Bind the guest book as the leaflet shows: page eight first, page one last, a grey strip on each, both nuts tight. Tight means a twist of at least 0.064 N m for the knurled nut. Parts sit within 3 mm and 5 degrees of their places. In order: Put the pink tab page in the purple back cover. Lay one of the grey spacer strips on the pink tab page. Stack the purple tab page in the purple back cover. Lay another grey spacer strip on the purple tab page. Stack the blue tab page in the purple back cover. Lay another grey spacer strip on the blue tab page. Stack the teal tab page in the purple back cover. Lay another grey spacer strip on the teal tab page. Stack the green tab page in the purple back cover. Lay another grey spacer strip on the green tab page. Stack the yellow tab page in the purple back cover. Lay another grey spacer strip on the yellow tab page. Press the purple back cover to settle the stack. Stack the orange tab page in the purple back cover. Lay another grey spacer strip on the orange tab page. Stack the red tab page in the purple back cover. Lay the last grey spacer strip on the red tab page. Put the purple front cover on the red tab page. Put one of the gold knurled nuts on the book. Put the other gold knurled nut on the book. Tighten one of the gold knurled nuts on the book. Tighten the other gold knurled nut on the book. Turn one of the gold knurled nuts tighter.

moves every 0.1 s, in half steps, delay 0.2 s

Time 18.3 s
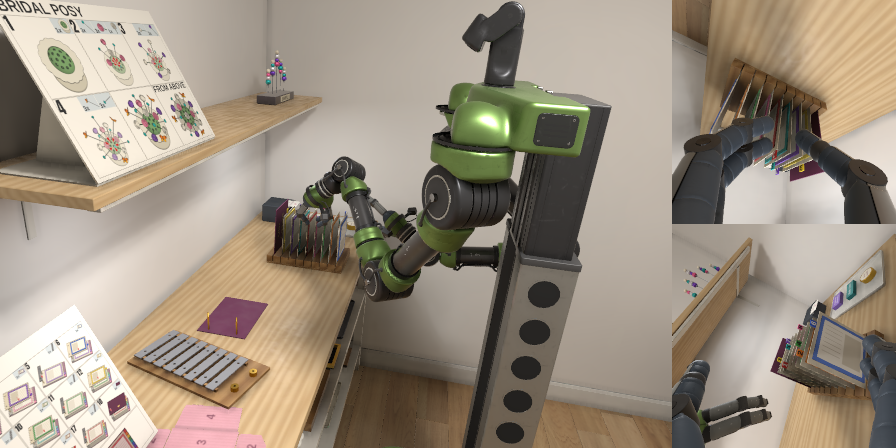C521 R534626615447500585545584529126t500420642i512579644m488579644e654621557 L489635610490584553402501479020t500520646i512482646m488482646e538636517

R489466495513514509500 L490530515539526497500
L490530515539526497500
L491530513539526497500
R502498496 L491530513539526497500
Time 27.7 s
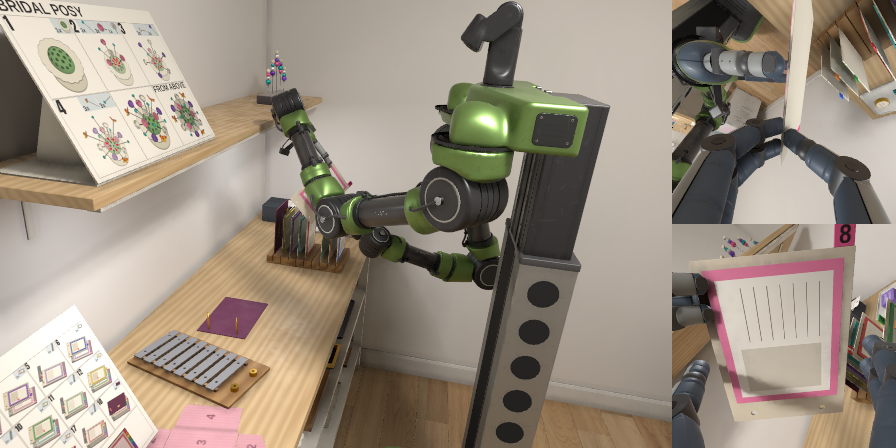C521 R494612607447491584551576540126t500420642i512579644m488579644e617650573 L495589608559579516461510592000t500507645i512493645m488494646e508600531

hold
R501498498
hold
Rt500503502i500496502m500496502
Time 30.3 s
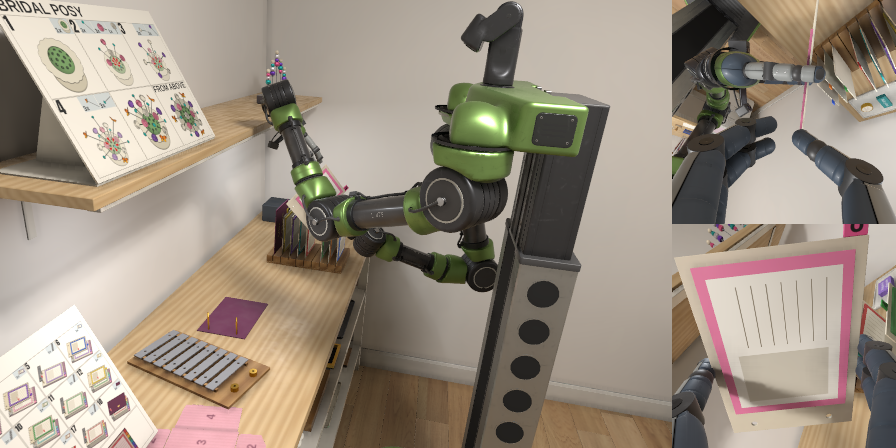C521 R489617607445500584554577535126t500427646i512573646m488573646e612651573 L485583597554581523453506588021t500520645i512482646m488482646e502601526

R447568454459496475500 L435528374506462519500t500528500i500471500m500471500
R450564453459496475500 L436532377506462519500t500527500i500474500m500472500
R450560453460496473500 L434534378506460519500t500524497i500476497m500475497
R449558455460496473500 L434540382505462518500i500484497
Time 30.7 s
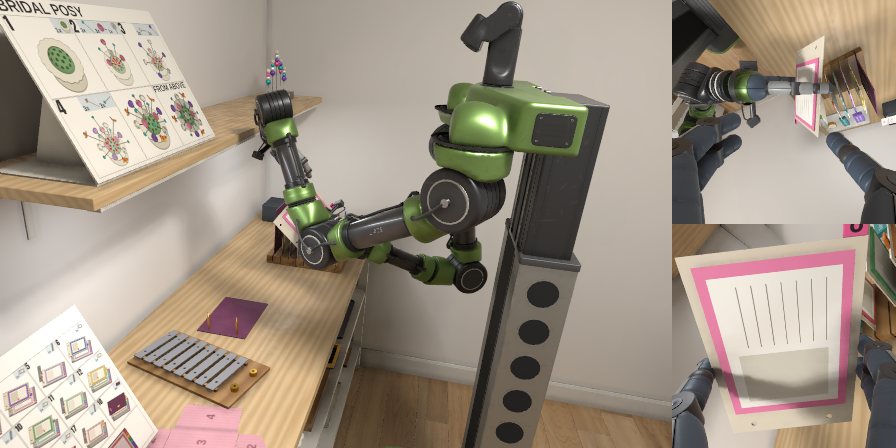C521 R480630600445527580563576518126t500427646i512573646m488573646e602654574 L473587577537585538434496575090t500554646i512447647m488447647e499614513

R448556456460496473500 L431550387503464513500t500508498
R450554457460498473500 L431562396502466510500
R452552458461498471500 L431580410499468506500i500499500m500499500
R452552458461498471500 L435594423495472502500
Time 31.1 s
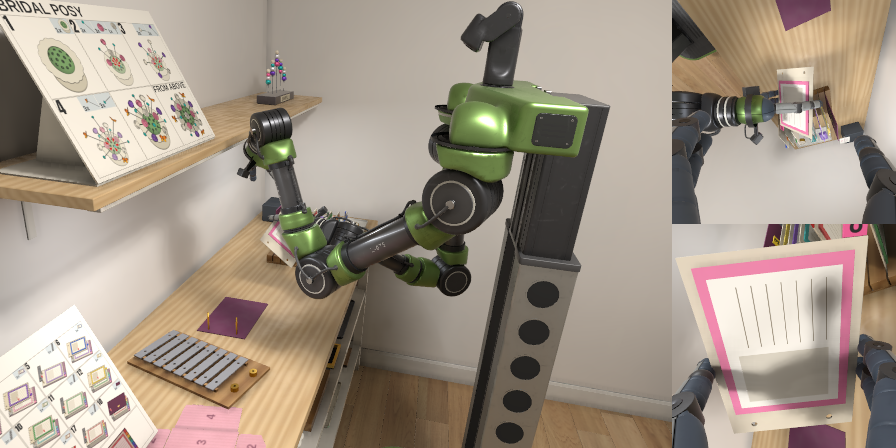C521 R471641592450552569574567502126t500427646i512573646m488573646e589656572 L461594557519586547420486558126t500578644i512423645m488423645e499624499

R452550458461496471500 L443610440493476496500
R451548460462496472500 L450620453492478494500
R451546460462496472500 L456628463493480492500
R452546458462498472500 L461630471493482492500
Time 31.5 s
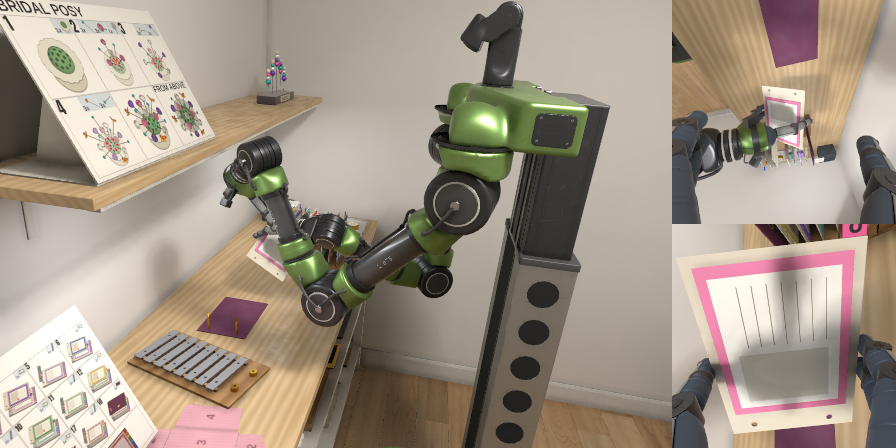C521 R462651584460574554584553489126t500427646i512573646m488573646e575656569 L449609543509587548411485544126t500579644i512422645m488422644e504634488

R451544455461498470500 L462632477491482491500
R451542455461498470500 L463632480491482491500
R451542455463498471500 L464632482491482491500
R453542455463498471500 L467628486493484492500
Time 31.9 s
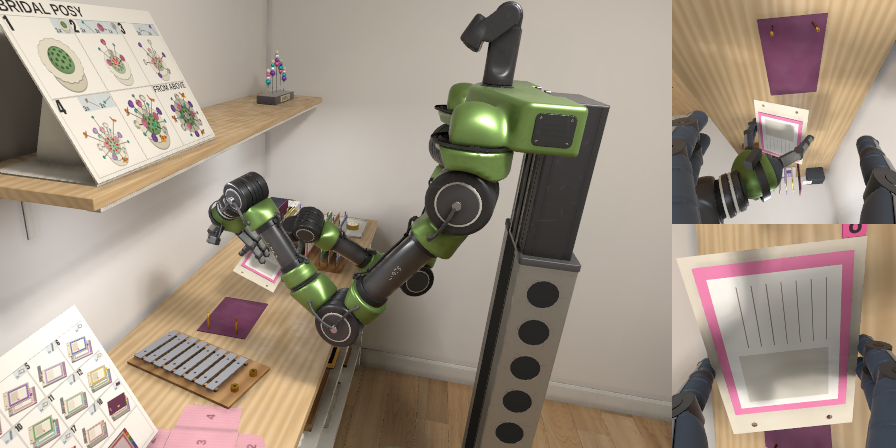C521 R454659577473590536592535481126t500427646i512573646m488573646e561654567 L441631537509588546406492534126t500579644i512422645m488422645e512641482

R453542455463498471500 L472612488494486495500
R457538456465496471500 L479588489496488496500
R462532463470498476500 L487554494496492498500
R471524472476498481500
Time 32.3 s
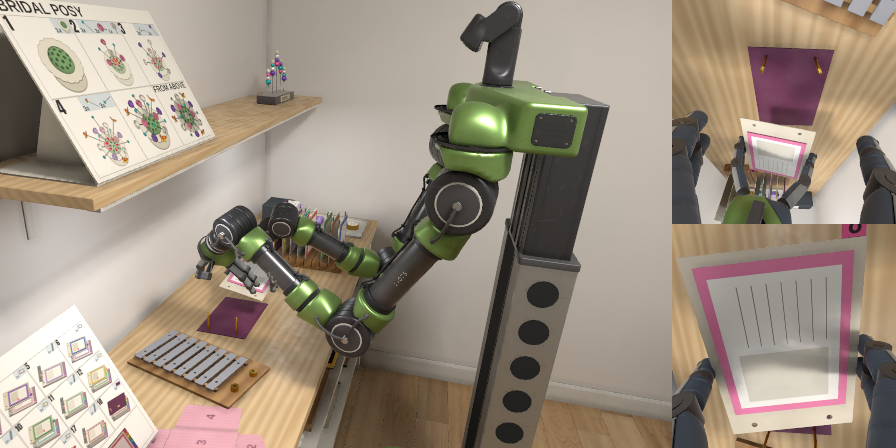C521 R446667569490598515596513477126t500427646i512573646m488573646e547649566 L435653535510590542403499525126t500579644i512422645m488422645e518645479

R484514483
R495506493493500496500
hold
R503498499
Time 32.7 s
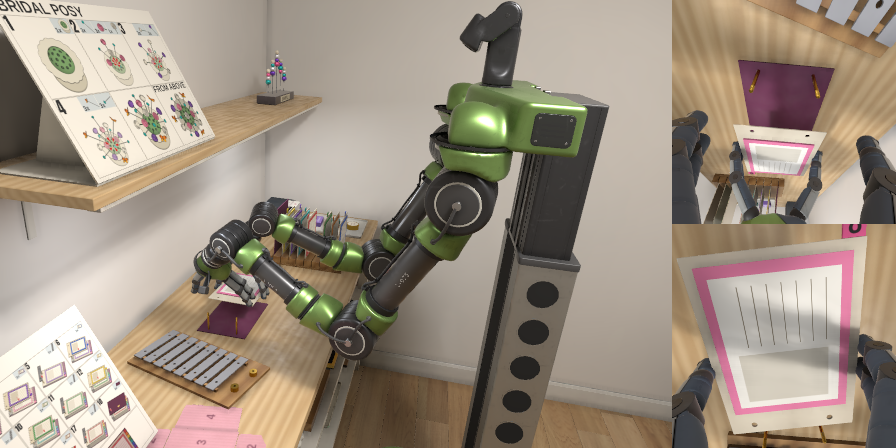C521 R440672563503600500597497477126t500427646i512573646m488573646e537645566 L433660534509591541402500522126t500579644i512422645m488422645e519646478

hold
hold
hold
R502498501 L502498501
R501500503
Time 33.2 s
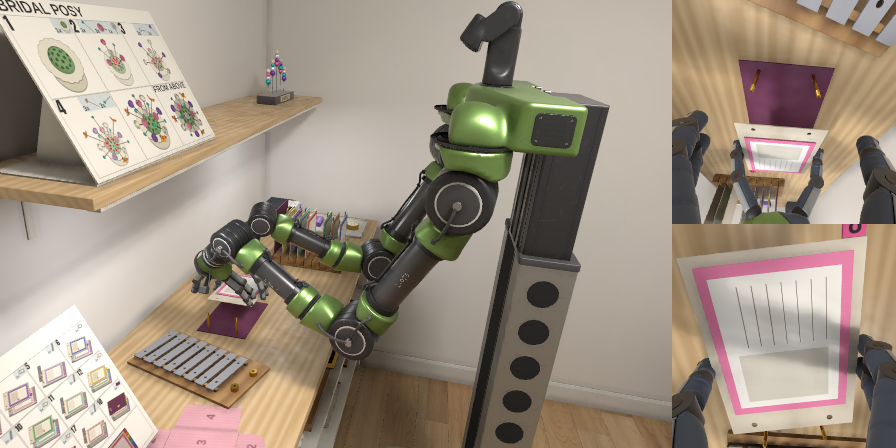C521 R440673563503600499597497477126t500427646i512573646m488573646e537645566 L433660534509591541402500522126t500579644i512422645m488422645e519646478

hold
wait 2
R498496477 L506502487496490498500
R494496454503498499500 L508506475495480497500
R488496434 L512510459491468496500
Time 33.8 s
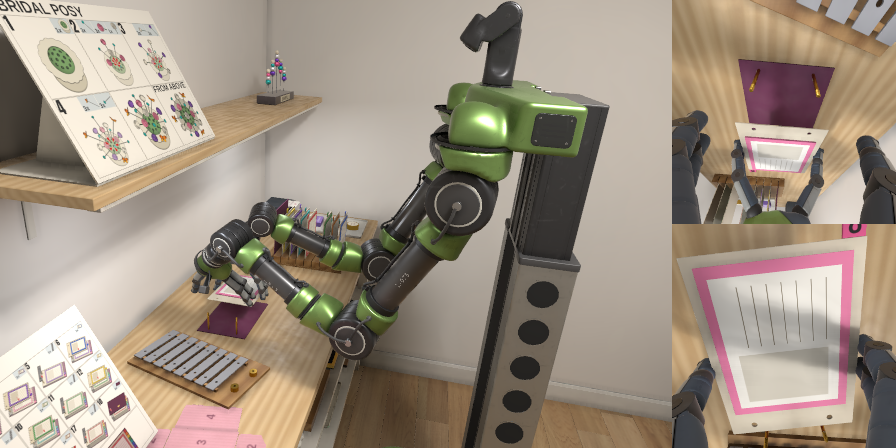C521 R440673563503600499597497477126t500427646i512573646m488573646e537645566 L433660534509591541402500522126t500579644i512422645m488422645e519646478

R486496428504498500500 L514514449489462495500
R489502441503498499500 L514514445487460494500
R492506458 L517518444488458492500
R498508477 L514516445487458494500
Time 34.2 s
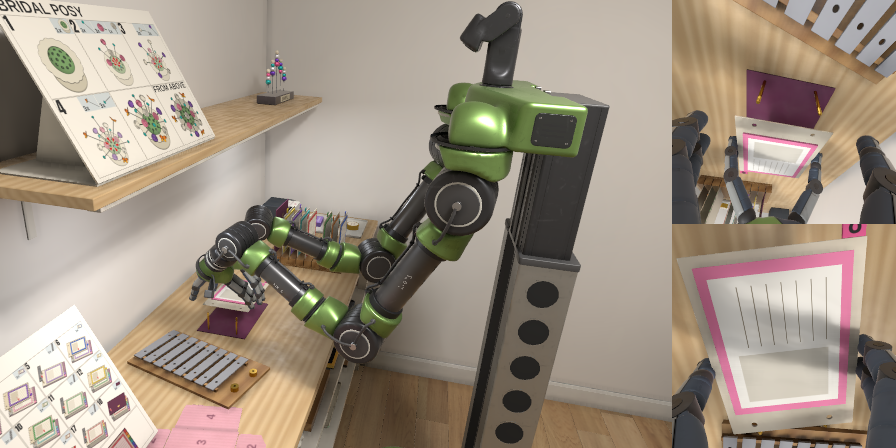C521 R438673554503600500597497478126t500427646i512573646m488573646e535643563 L435662528505592539400503507126t500579644i512422645m488422645e522647477

L516516445487456494500
L516514445487456494500
L517516444487456494500
L517516444487458494500
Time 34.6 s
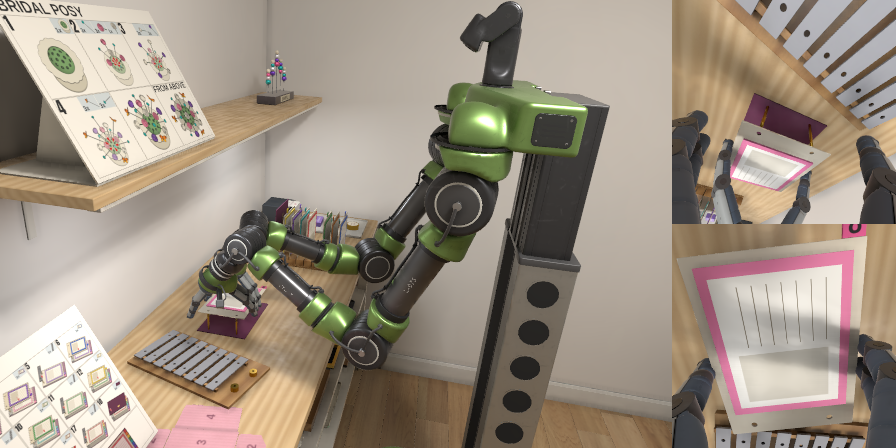C521 R437674548504600501598497478126t500427646i512573646m488573646e533642560 L437665519500594533402506482126t500579644i512422645m488422645e526649475

L517516444486458493500
L516516445487458496500
L516516445487458496500
L516516445487456496500
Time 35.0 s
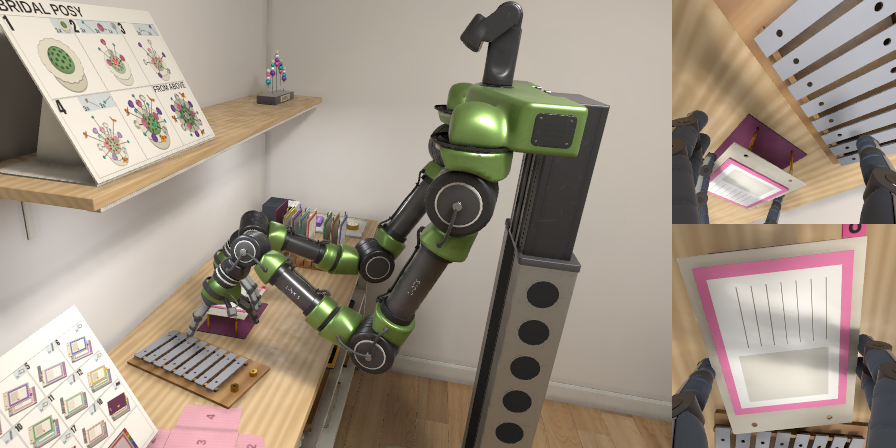C521 R437674548504600501598497478126t500427646i512573646m488573646e533642560 L439668509496597526410508457126t500579644i512422645m488422645e530651474

L516516445487456494500
L518516446487456494500
L518516446487458496500
L518514446487458496500
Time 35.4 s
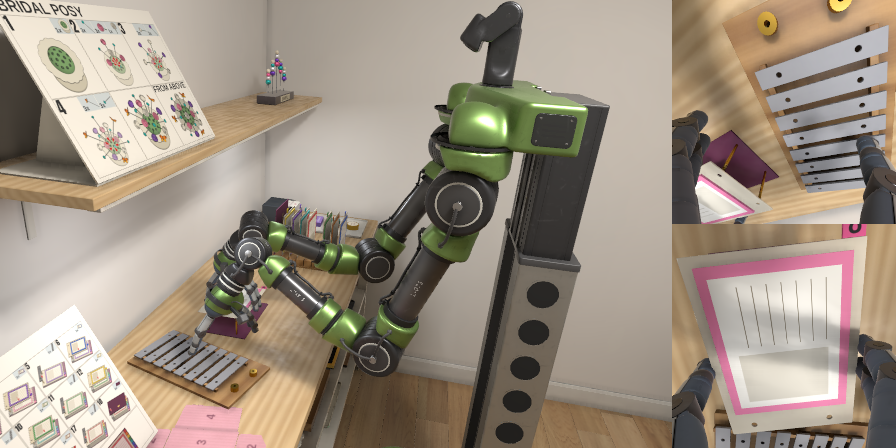C521 R437674548504600501598497478126t500427646i512573646m488573646e533642560 L442671499493598517424506435126t500579644i512422645m488422645e532652473

L517514448487460496500
L515512456488466496500
L512510468490472497500
L507506481
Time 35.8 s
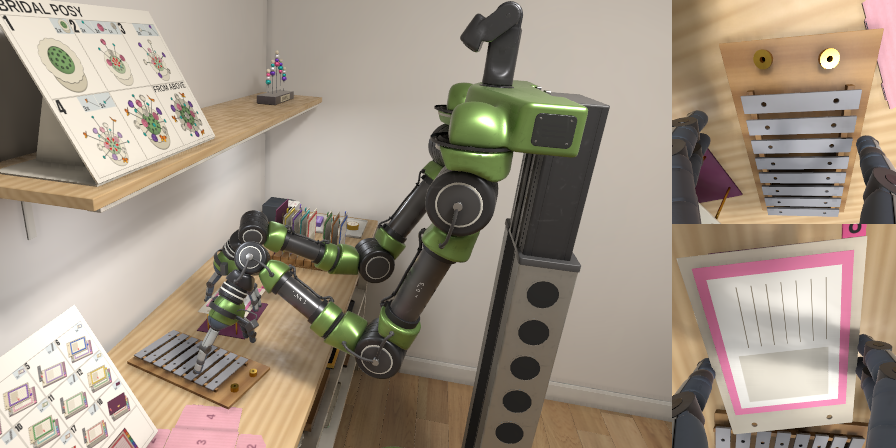C521 R437674548504600501598497478126t500427646i512573646m488573646e533642560 L444674490493599508443503418126t500579644i512422645m488422645e533652472

hold
hold
L503498499
hold
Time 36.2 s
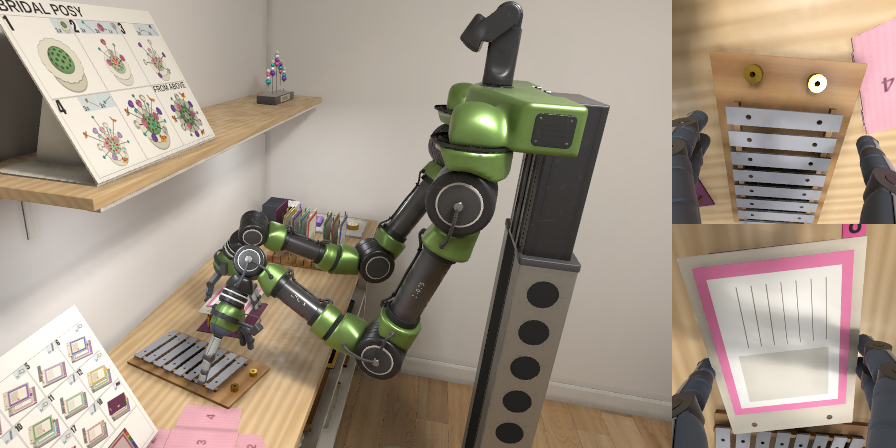C521 R437674548504600501598497478126t500427646i512573646m488573646e533642560 L446675485494600503453500411126t500579644i512422645m488422645e533652472

R502500501
R502502501502500501500
R501504503
R501506503
R502508501
R502510501
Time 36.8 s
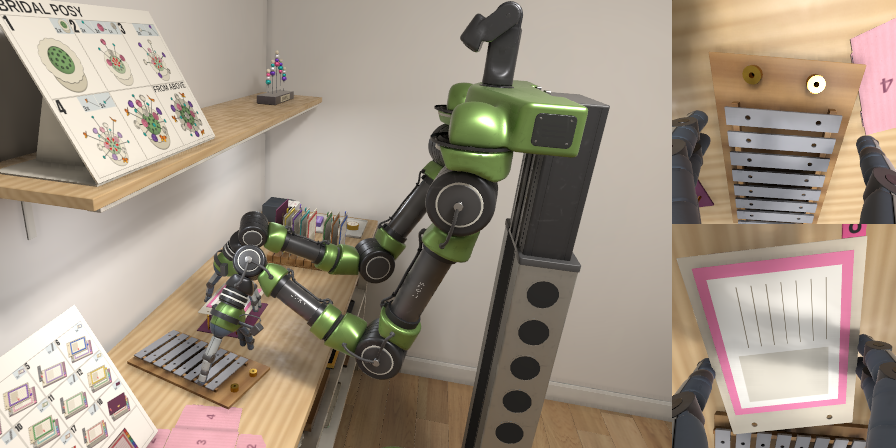C521 R437674549503600502598497478126t500427646i512573646m488573646e534642560 L446675485494600503453500412126t500579644i512422645m488422645e533652472

R502512501
hold
hold
R503500499
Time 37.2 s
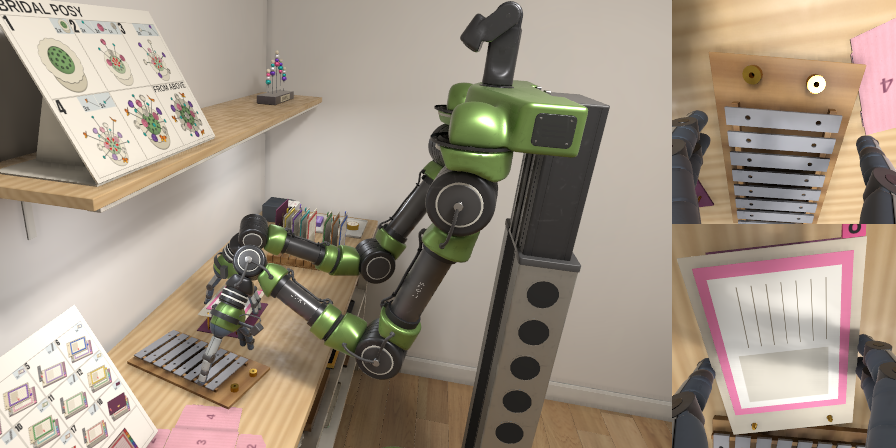C521 R437676549503600502598497478126t500427646i512573646m488573646e534642560 L446675485494600503453500412126t500579644i512422645m488422645e533652472

hold
hold
R502508501 L504510500500498500500
R502520501 L506522501497496501500
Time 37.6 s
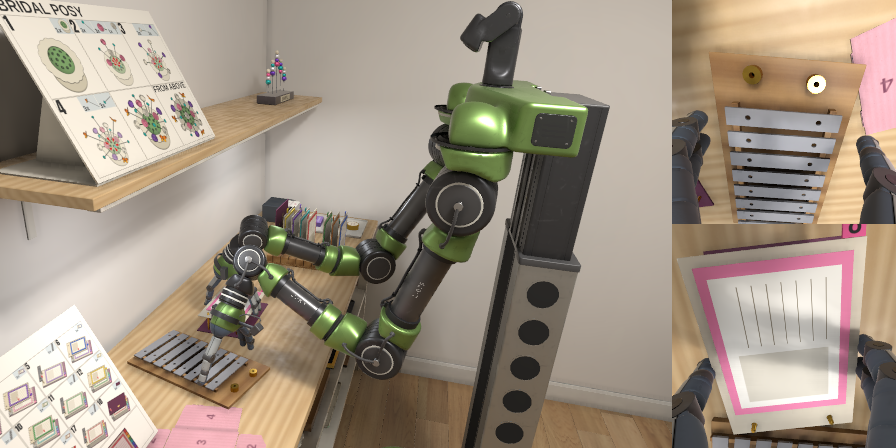C521 R437677549503600502598497478126t500427646i512573646m488573646e534643560 L446675485494600503453500412126t500579644i512422645m488422645e533652472

R502530501 L506530501
R502532501 L504530500
R503528499 L504526500
R503524499 L504520500
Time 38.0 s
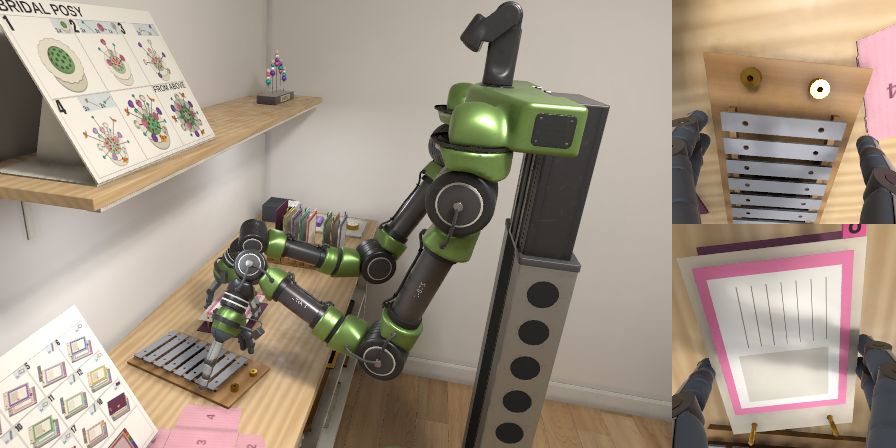C521 R437680549503600502598497478126t500427646i512573646m488573646e535643561 L446679485493600502455499411126t500579644i512422645m488422645e534652472

R503516499 L502512501
hold
hold
L502498501
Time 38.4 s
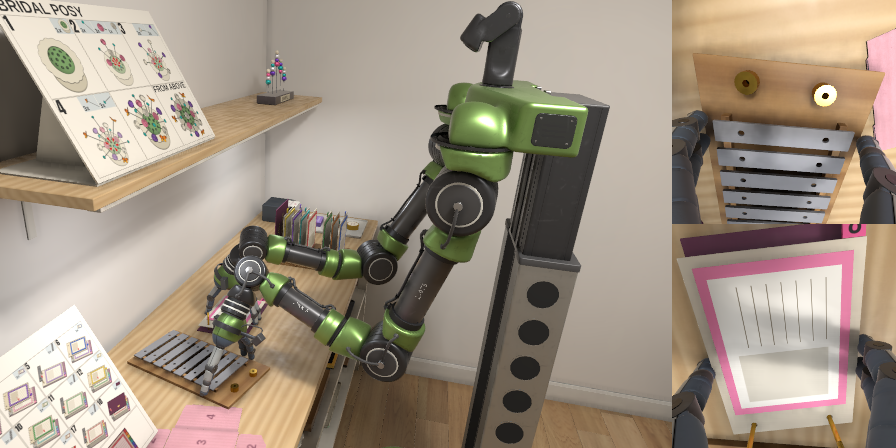C521 R437684549503600502598497478126t500427646i512573646m488573646e536643561 L446682485493600502455499411126t500579644i512422645m488422645e536653471

hold
Rt500506502i500496501m500495502 Lt500493502i500505502m500505502
Rt500502501i500499501m500498501 Lt500492502i500506502m500506502
Rt500499500i500501500m500501500 Lt500494502
Rt500498500i500502500m500502500 Lt500495500i500505501m500505501
Rt500497499i500503499m500503499 Lt500498501i500503501m500503501
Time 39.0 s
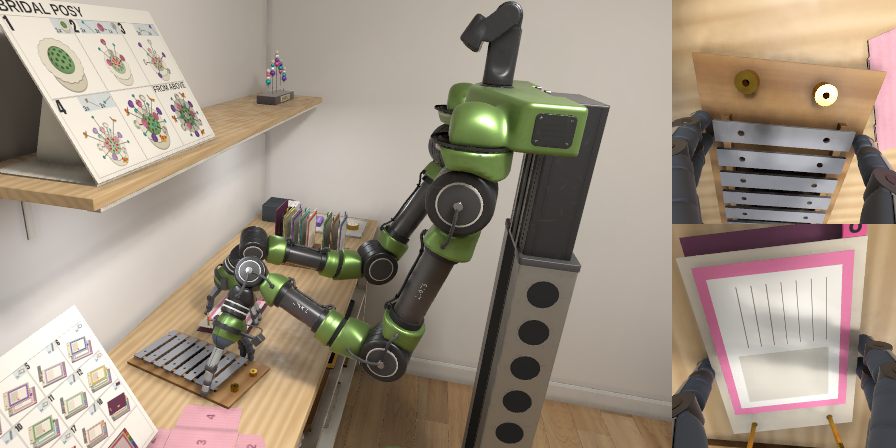C521 R437684549503600502598497478126t500427645i512573646m488573646e536644561 L446682485493600502455499411126t500574645i512425646m488425646e535653471

Rt500496498i500504498m500504498 Lt500494502i500505502m500504502
Rt500494496i500505497m500505497 Lt500491503i500507502m500506502
Rt500496498m500503498 Lt500491503m500506502
Ri500502499 Lt500491503i500507502m500507502
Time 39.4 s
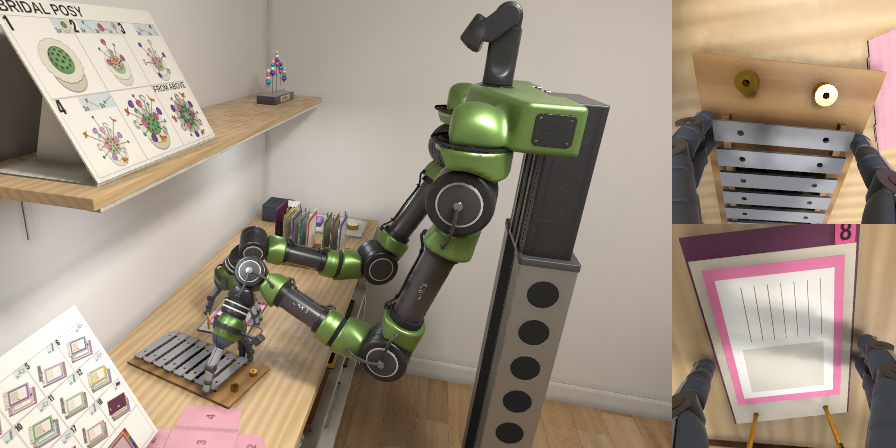C521 R437685549503600502598497478126t500423644i512576646m488576645e536644561 L446682485493600502455499411126t500572645i512428646m488428646e535653471

hold
R502494501 Lm500506502
R502468501
R504440502501500503500
R514420512505500507500
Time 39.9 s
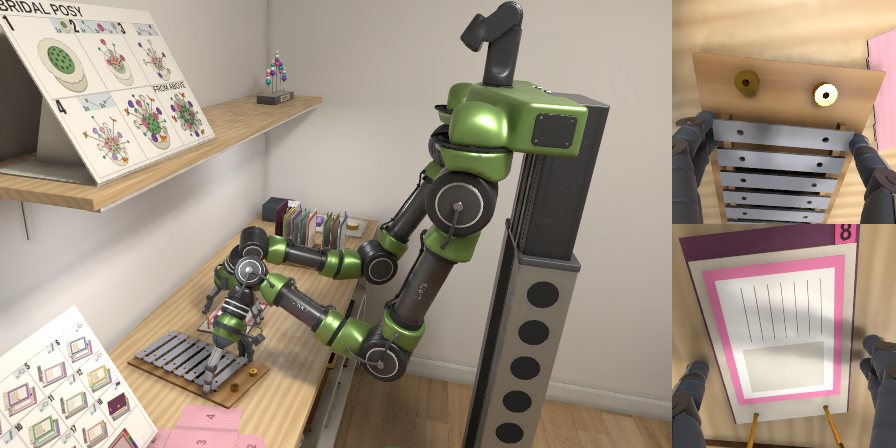C521 R437684549503600502598497478126t500419642i512580644m488579643e536643561 L446682485493600502455499411126t500571646i512428646m488428647e535653471

R530418524510502512500
R556430545517502520500
R574444563524504528500 L503496499
R591458574529504532500 L502476501
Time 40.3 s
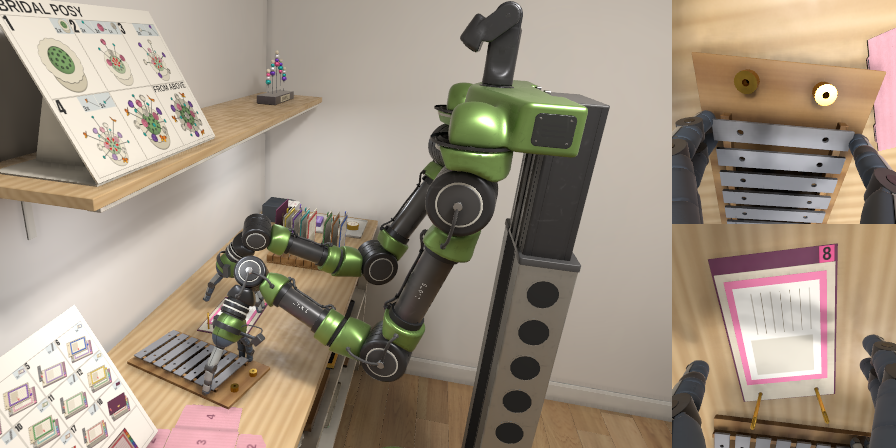C521 R438674550500600504598501478126t500419642i512580644m488579643e537644561 L446682485493600502455499411126t500571646i512428646m488428647e535653471

R596462577532506534500 L502456501
R595464574533506532500 L497446510500508500500
R594464571536506531500 L494454521500518500500
R593462569536506531500 L490466538501530498500
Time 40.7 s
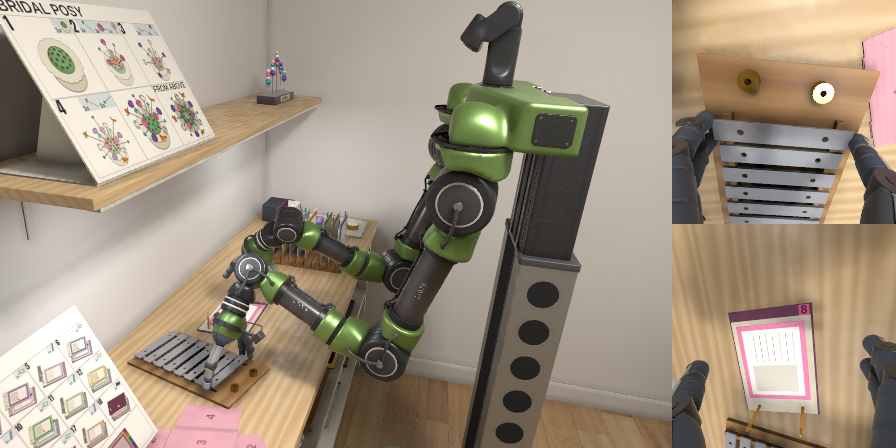C521 R451665562483597519595521478126t500419642i512580644m488579643e554652564 L446679485493600502455499411126t500571646i512428646m488428647e535653472

R593462564537506529500 L487474549501540498500
R590460561537508529500 L484480555501546498500
R588458557538508528500 L485486557500550500500
R586456556538508528500 L482488558502550501500
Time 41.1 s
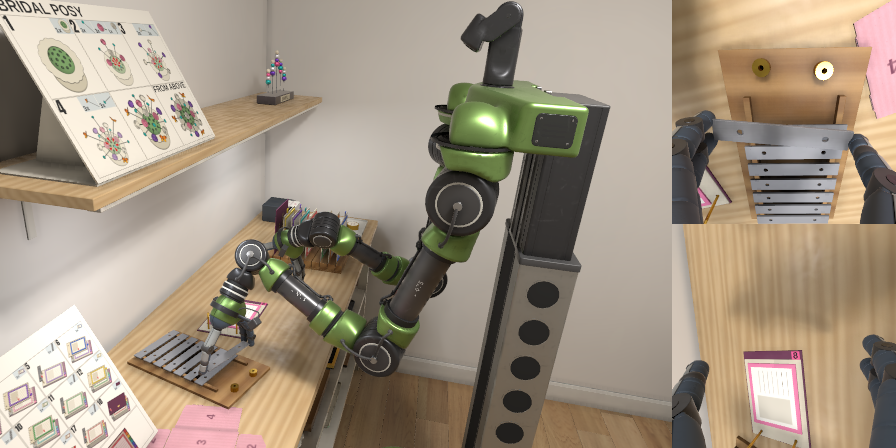C521 R466658574467586538588543481126t500419642i512580644m488579643e576656568 L445673490494600503443499418126t500571646i512428646m488428647e532651473

R584454555538510528500 L484488559502550501500
R585452553538510528500 L484488559503548499500
R585450553539510526500 L484490559501548498500
R585448553539510526500 L484490559500548500500
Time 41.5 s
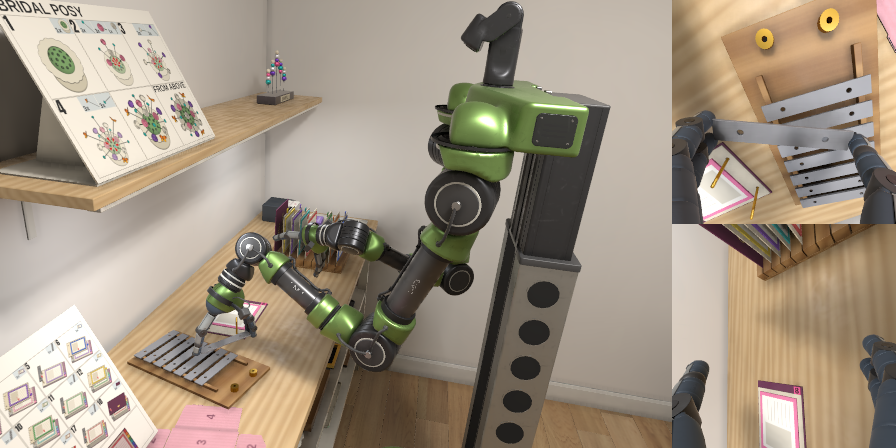C521 R481651584456570557579560488126t500419642i512580644m488579643e595655574 L442671500496600505421500438126t500571646i512428646m488428647e529650476

R582448554539510526500 L483490561502550501500
R582446554539510526500 L486490560502550501500
R585446553539510524500 L484490559502550501500
R585444553539510524500 L486490560502548501500
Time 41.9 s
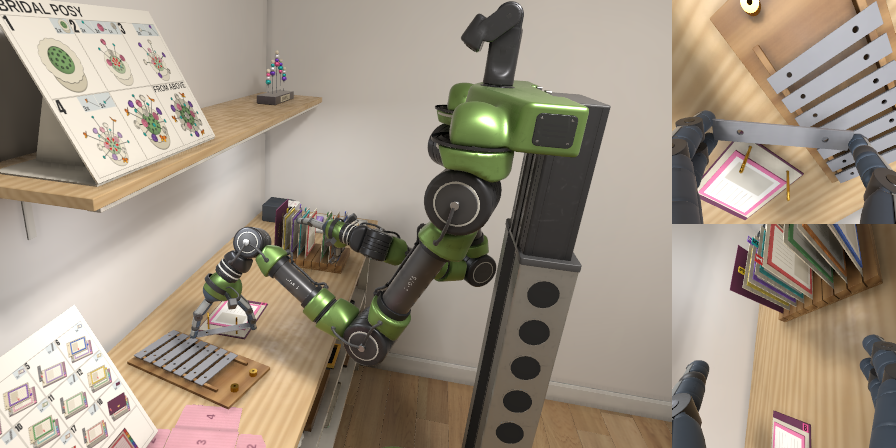C521 R495642594450548572568573498126t500419642i512580644m488579643e613651581 L439669511498600506407501463126t500571646i512428646m488428647e527649479

R586442552539512524500 L486490560502548501500
R584440551541512525500 L486490560502548501500
R586440547541512525500 L486492555502548501500
R586440543539512524500 L487492549502540501500
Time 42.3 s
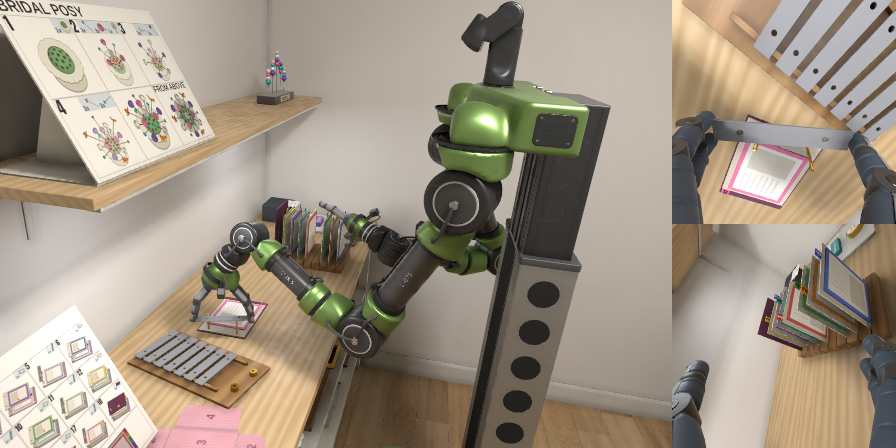C521 R509632603450523583558581512126t500419642i512580644m488579643e629643585 L436668521500600506400501491126t500571646i512428646m488428647e523647482

R584442537538512523500 L490494538502532501500
R573448529532512520500 L495496524502520501500
R558458522526510515500
R537474512
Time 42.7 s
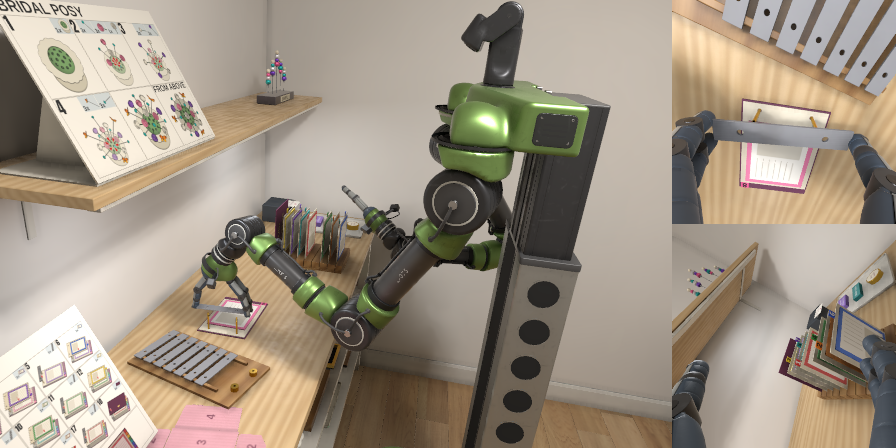C521 R523621611454497589547584527126t500419642i512580644m488579643e642634579 L434667530502600506401501516126t500571646i512428646m488428647e520644485

R518486504509504504500
hold
hold
hold
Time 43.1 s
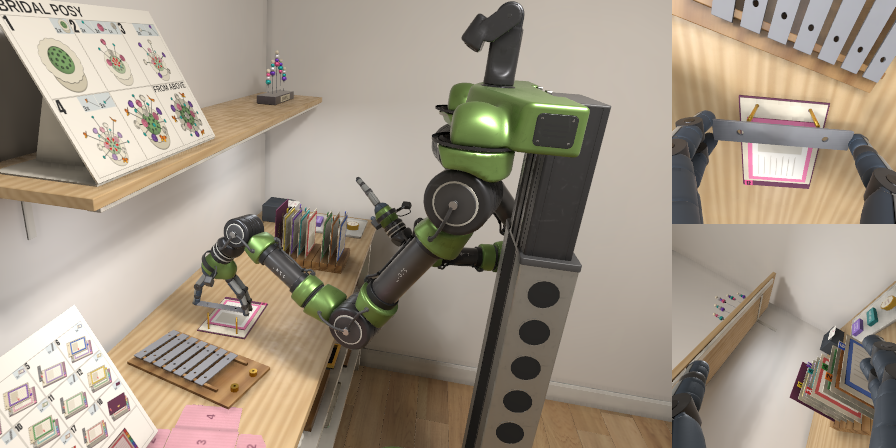C521 R531616614458484590543583535126t500419642i512580644m488579643e647630570 L433667531502600507402500521126t500571646i512428646m488428647e519644485

R503500499 L503510499504500500500
L502522501509500500500
L502528501510498498500
L502526501
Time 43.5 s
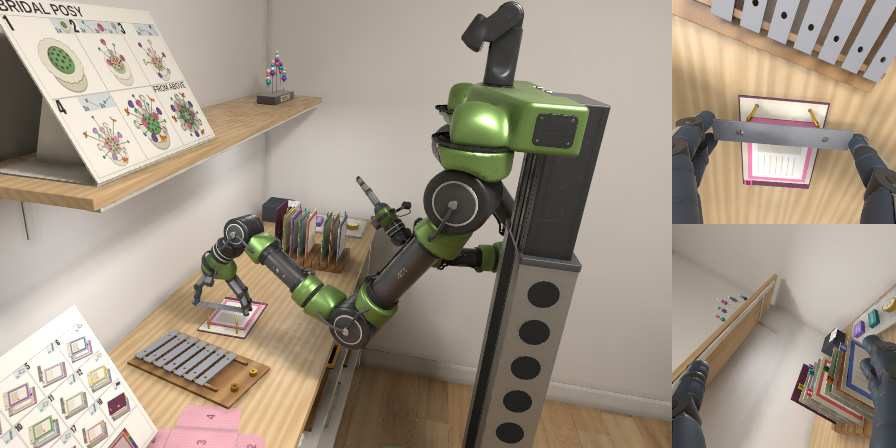C521 R531615615459483590543583535126t500419642i512580644m488579643e647631569 L433667532502600507402500521126t500571646i512428646m488428647e519644485

L503520499
L503516499502500501500
L503514499
L501514498
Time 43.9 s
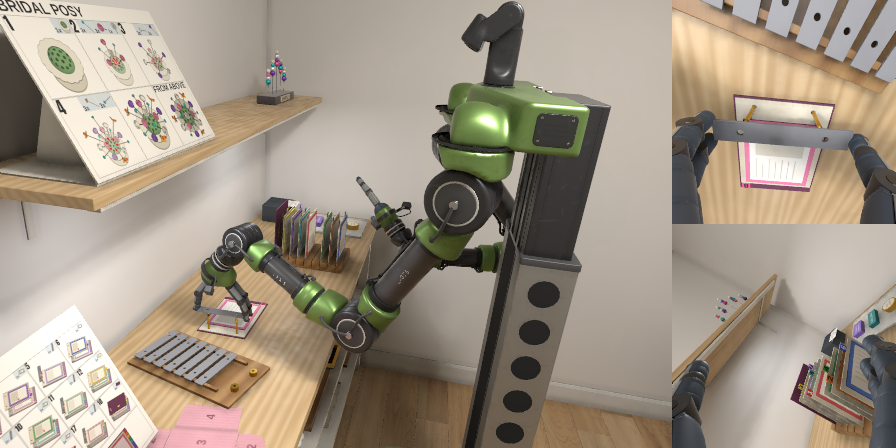C521 R531616615459483590543583535126t500419642i512580644m488579643e647631569 L433672532503599512402500520126t500571646i512428646m488428647e521645483

hold
L501506498
hold
hold
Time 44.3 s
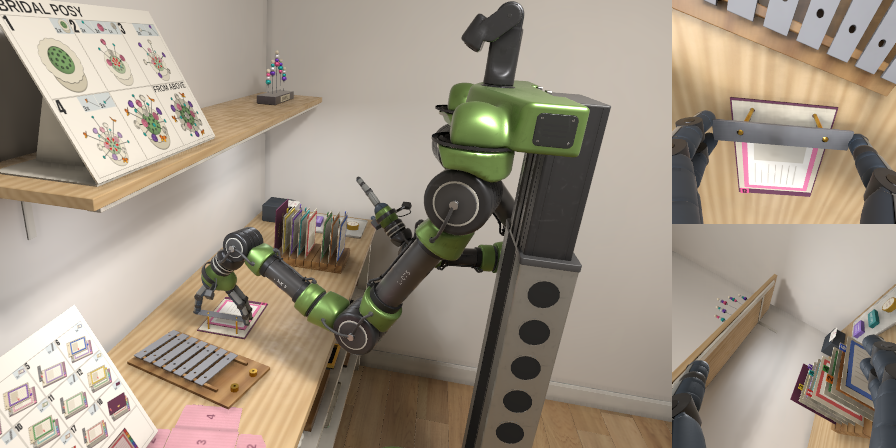C521 R531616615459483590543583535126t500419642i512580644m488579643e647631569 L433674532502599512402500520126t500571646i512428646m488428647e522646483

hold
L503502499
L501506498
hold
L501504498i500508503m500505502
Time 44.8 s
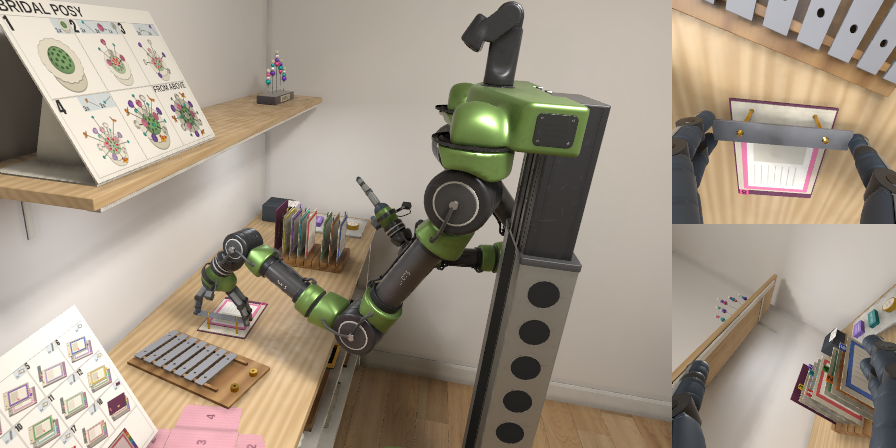C521 R531616615459483590543583535126t500419642i512580644m488579643e647631569 L433675532502599512402500520126t500571646i512428646m488428647e522646483

hold
L503500499
L503500499
L503500499
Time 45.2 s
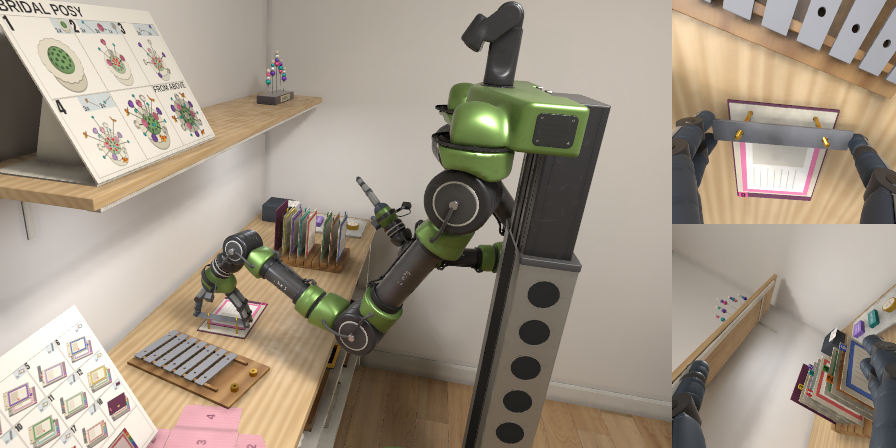C521 R531616615459483590543583535126t500419642i512580644m488579643e647631569 L433676532502599512402500520126t500571646i512428647m488428647e522646483

hold
L501502498
L501510498
L501520498
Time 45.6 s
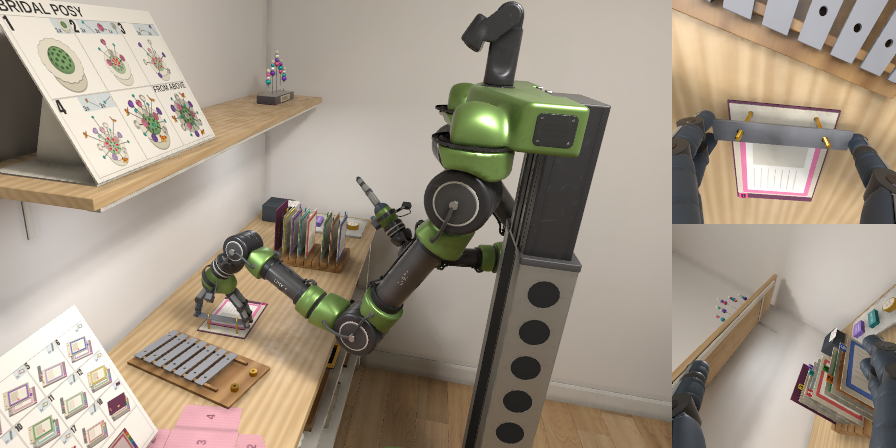C521 R531616615459483590543583535126t500419642i512580644m488579643e647631569 L433676532502599512402500520126t500571646i512428647m488428647e522646483

L501528498
L503532499
L503530499
L503524499
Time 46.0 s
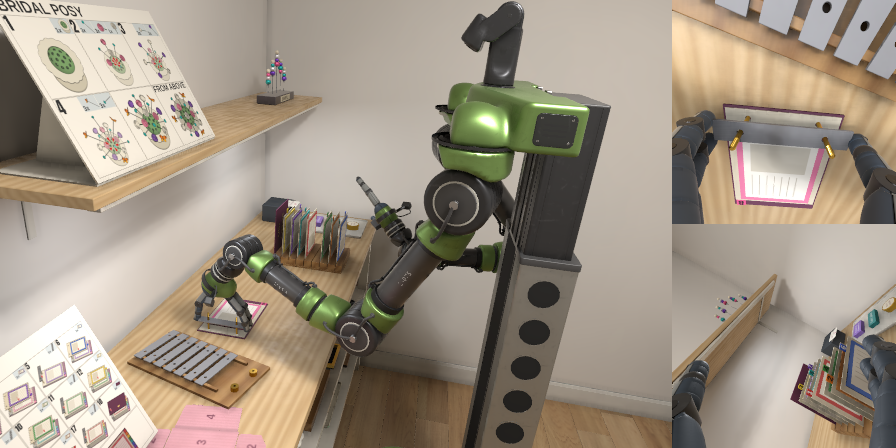C521 R531616615459483590543583535126t500419642i512580644m488579643e647631569 L433680532502599512402500520126t500571646i512428647m488428647e523646482

L501514498
hold
hold
hold
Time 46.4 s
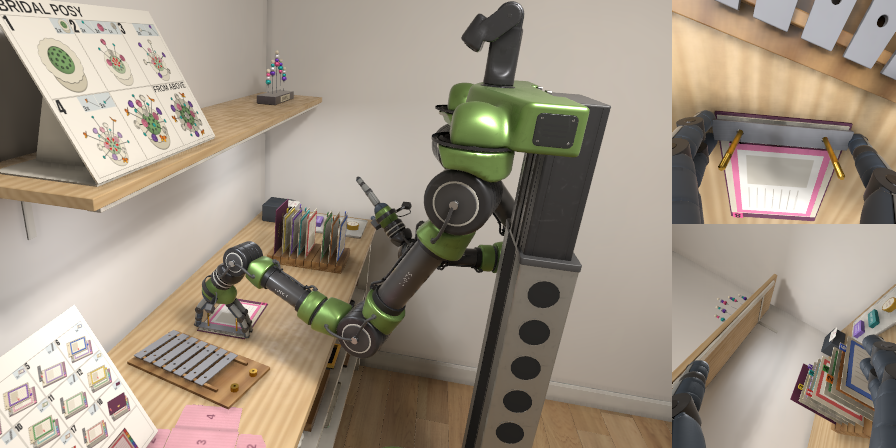C521 R531616615459483590543583535126t500419642i512580644m488579643e647631569 L433684532502599512402500520126t500571646i512428647m488428647e523647482

Lt500494502i500506502m500504501
Lt500498501i500502501m500501501
Lt500501500i500499500m500499500
Lt500502500i500498499m500498499
Lt500503500i500497499m500497499
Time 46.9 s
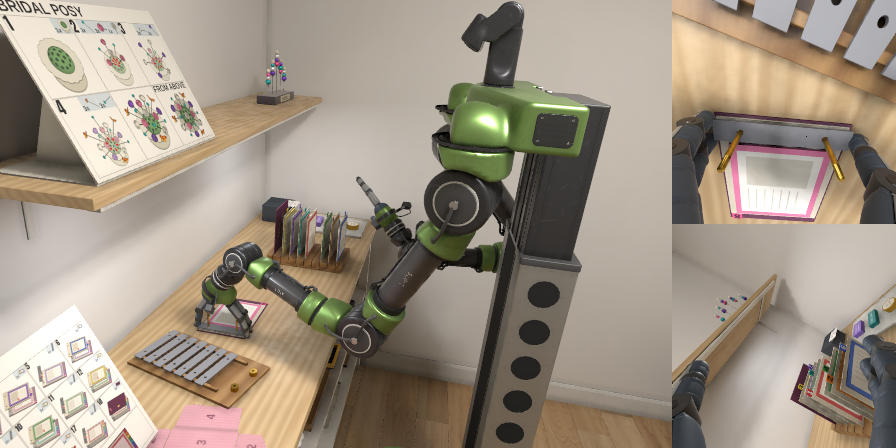C521 R531616615459483590543583535126t500419642i512580644m488579643e647631569 L433684532502599512402500520126t500572646i512428647m488428647e523647482

Lt500504499i500496498m500496498
Lt500504498
Lt500503498i500498499
hold
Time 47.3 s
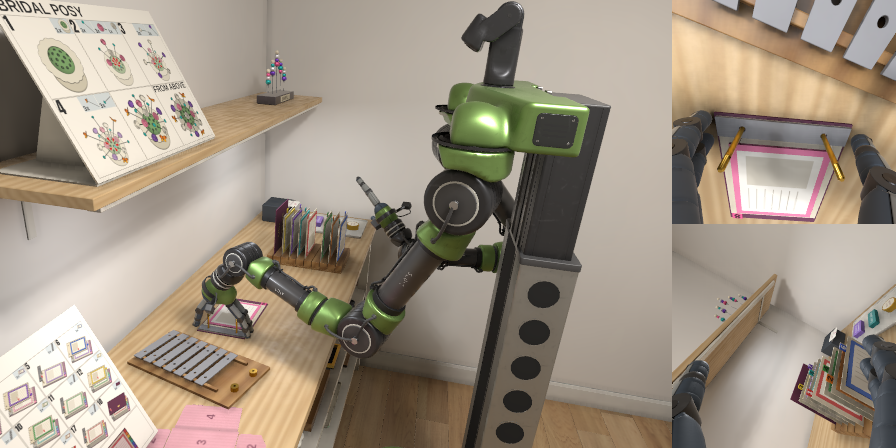C521 R531616615459483590543583535126t500419642i512580644m488579643e647631569 L433684532502599512402500520126t500575645i512424645m488424646e523647482

hold
Lt500501500
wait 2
L503492499
L503484499
L503474499
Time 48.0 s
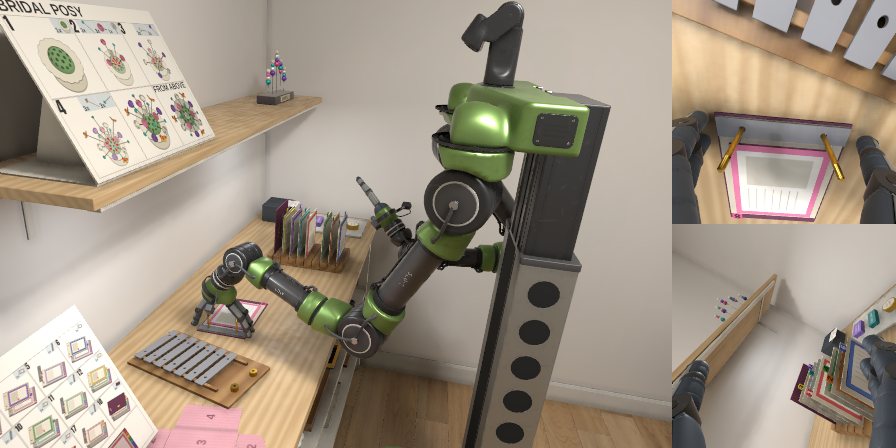C521 R531616615459483590543583535126t500419642i512580644m488579643e647631569 L433684532502599512402500520126t500579644i512422644m488423645e523647482

L503470499
L503476499
L500484500
hold
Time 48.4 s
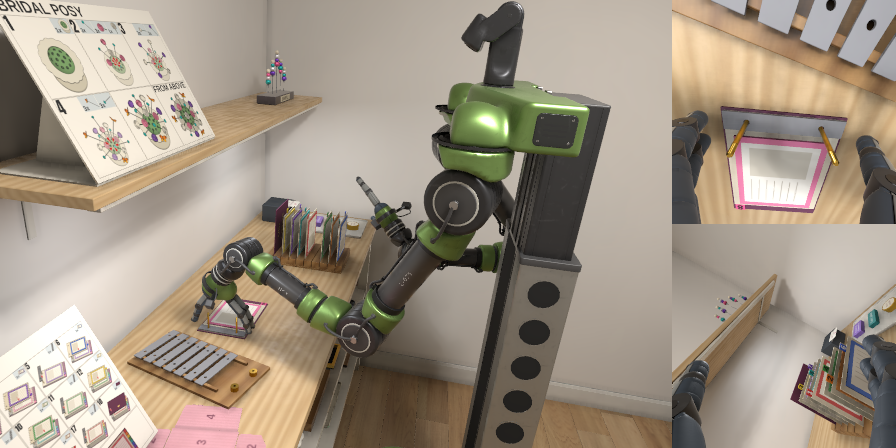C521 R531616615459483590543583535126t500419642i512580644m488579643e647631569 L433680532502599512402500520126t500579644i512422644m488423645e523647482

hold
hold
L503480499t500493502i500503502m500504502
L503462499t500486502i500511502m500512502
L504448502i500512502
